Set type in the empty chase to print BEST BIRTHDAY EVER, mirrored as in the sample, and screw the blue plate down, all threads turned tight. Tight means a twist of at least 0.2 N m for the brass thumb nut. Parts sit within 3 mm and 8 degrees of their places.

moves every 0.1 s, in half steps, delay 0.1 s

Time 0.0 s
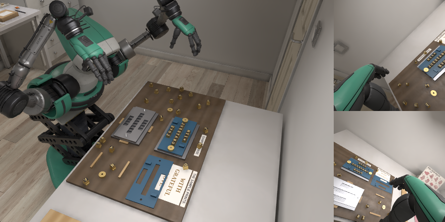C540 R449624446500600501586500449096t515488623i521606624m504606625r487607622l472604602e381636421 L527635517500600500414500552096t515512623i521394624m504394625r487393622l472396602e496642594

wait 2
R500502500 L500502500
Re492494498 Le498494508
Re486488496 Le497486511
Re484484496 L498498501e495482515
Re483484494 L500504500e496482516
R502504499e478482494 L502504499e494480517
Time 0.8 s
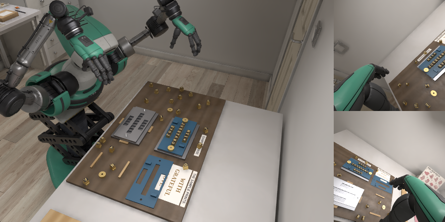C540 R449624446500600500586500449096t515488623i521606624m504606625r487607622l472604602e379633421 L527635517500600500414500552096t515512623i521394624m504394625r487393622l472396602e496640596

Re476478495 Le492476518
Re475476496 Le491474519
Re473474497 Le491470519
Re473474497 Le491470519
Re475474496 L500502500e491470519
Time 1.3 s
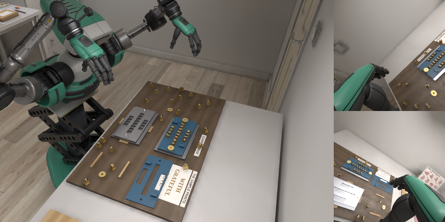C540 R449624446500600500586500449096t515488623i521606624m504606625r487607622l472604602e373627420 L527635517500600500414500552096t515512623i521394624m504394625r487393622l472396602e493633601

Re473472497 Le490468518
Re472470500 Le488466519
Re475472501 Le489468516
Re477474500 Le489470513
Re479474501 Le491470512
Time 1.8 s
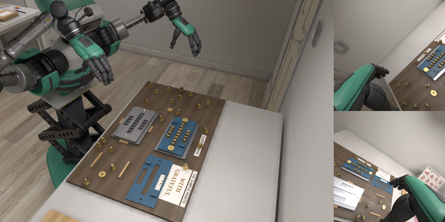C540 R449624446500600500586500449096t515488623i521606624m504606625r487607622l472604602e366620420 L527635517500600500414500552096t515512623i521394624m504394625r487393622l472396602e490624606

Re478472502 Le491468512
R497500499e478470502 L500498500e490468511
Re478468502 Le488464512
R498498501e479466503 L498498501e488462512
Re481466504 Le488464512
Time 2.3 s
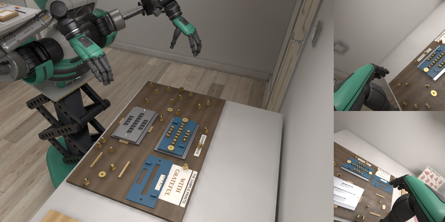C540 R449624446500600500586500449096t515488623i521606624m504606625r487607622l472604602e361612420 L527635517500600500414500552096t515512623i521394624m504394625r487393622l472396602e488616609

Re483472503 Le491470508
Re488478503 Le494476506
R500498500e491486501 L500498500e496484505
Re494488501 Le497488502
Re494492501 Le498492501
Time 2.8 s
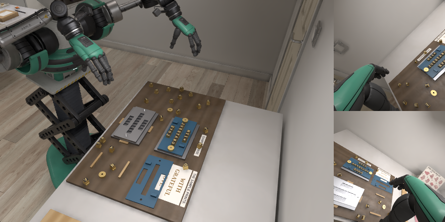C540 R449624446500600500586500449096t515488623i521606624m504606625r487607622l472604602e357605421 L527635517500600500414500552096t515512623i521394624m504394625r487393622l472396602e486608611

hold
hold
hold
B501496503
B505485512
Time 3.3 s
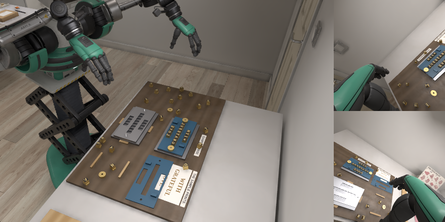C540 R449624446500600500586500449096t515488623i521606624m504606625r487607622l472604602e356604421 L527635517500600500414500552096t515512623i521394624m504394625r487393622l472396602e485607611

B510470524
B515458534
B517450540
B518449540
B516455536
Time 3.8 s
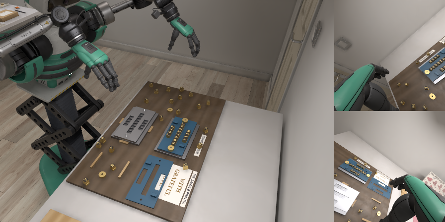C540 R456624434500600500591500458096t515488623i521606624m504606625r487607622l472604602e365604402 L525635513500600500409500542096t515512623i521394624m504394625r487393622l472396602e475607604

B512467528
B506481516
R500494512500500500500
hold
hold
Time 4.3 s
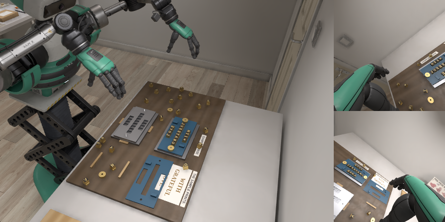C540 R461624426500600501594500465096t515488623i521606624m504606625r487607622l472604602e374604385 L524635510500600500407500536096t515512623i521394624m504394625r487393622l472396602e467607596

hold
hold
hold
hold
hold
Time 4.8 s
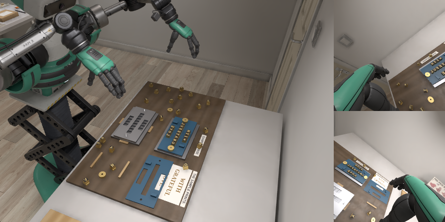C540 R461624426500600501594500465096t515488623i521606624m504606625r487607622l472604602e373604386 L524635510500600500407500536096t515512623i521394624m504394625r487393622l472396602e467607596

hold
R500500500 Li499500500m500507500r500502500
Li497500500m500533494r500520501l501508504
Li495500500m501556473r501552487l503537506
Li495500500m502552457r502563458l507561486
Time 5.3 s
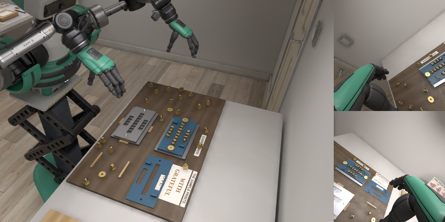C540 R461624427500600501594500465096t515488623i521606624m504606625r487607622l472604602e373604386 L524635510500600500407500536093t515512623i519394624m504415623r488405623l472400605e467607596

Lm502529460r502543447l506555457
Lr502515460l505527453
Lm501502491r501502486
Lm500500494r500500498l500499491
Lm500500496r500500497l500500497
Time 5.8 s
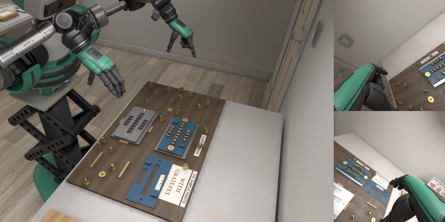C540 R460624427500600501594500465096t515488623i521606624m504606625r487607622l472604602e373604386 L524635511500600500407500536072t515512623i515395624m506457578r490460570l479461562e467607596

hold
Rm500497500 Lr500500498
Ri498500500m500480498r500487501l500497502 Lr500500499
Ri496500500m501453483r500460494l502476507
Ri495500500m502444459r502439468l506444494
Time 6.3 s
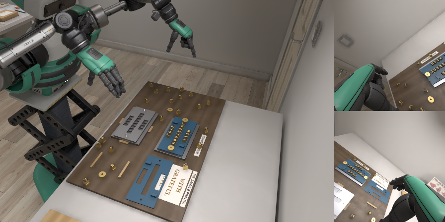C540 R460624427500600501594500465096t515488623i520606624m504594625r487599622l472602603e373604386 L524635511500600500407500536072t515512623i515395624m506456574r490460567l478461560e467607596

Rm502460454r503448451l507439465
Ri498500500m501484466r502475452l505461454
Rr501495473l502490464
Rl500500488
Rl501500497
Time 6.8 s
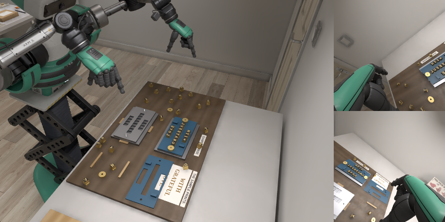C540 R460624427500600501594500465072t515488623i516605624m506544575r490540567l479539563e373604386 L524635511500600500407500536072t515512623i515395624m506456574r490460567l478461560e467607596

Rl500500498
Rl501500498
Rt500502500i500499500l500501497 Lt500498501i500506502
R503506505500494500500t500507502i500493502 Lt500493502i500513502
R510514513500486500500t500512501i500489501 Lt500488501i500516501
R521532527500470500500t500515501i500485501 L500500500t500487501i500512500
R534548542500454500500i499488500 Lt500490500i500509500
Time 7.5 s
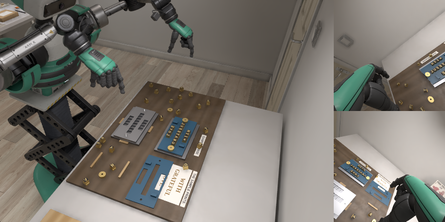C540 R462626429500600501596500472058t515497625i516596626m506544574r490540566l479539559e374604386 L524635511500600500407500536057t515505624i515410626m506456574r490460567l478461560e467607596

R545568557500436500500t500510500i500488500 Li500511500
R557582569501422502500t500511500i500488500e546522499 Li500512500
R562590577503414501500t500512500i500488500e565518508 Lt500499498i500511500
R566592580502410499500t500510500i500488500 Lt500493499i500512500
R566594580502410499500t500509500i500488500 Lt500490500i500511500
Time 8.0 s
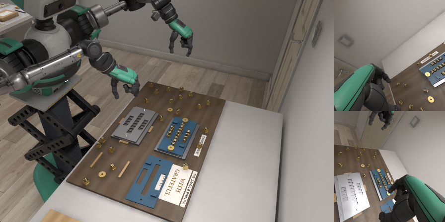C540 R476646446498600500593502536031t515515625i515577626m506544574r490540566l479539559e385609386 L524635510500600500407500536040t515495625i515425626m506456574r490460567l478461560e467607596

R567594581502410499500t500509500i500493500 Lt500489500i500506500
R567596581502410499500t500510500i500494500 Lt500489500i500504500
R567594581502410496500t500501499i500496499r500500499e617560568 Lt500489500
R566594580502410496500t500500499i500498500e616562590 Lt500489500
R565590578501412497500t500500499 Lt500499500i500503499r500500499
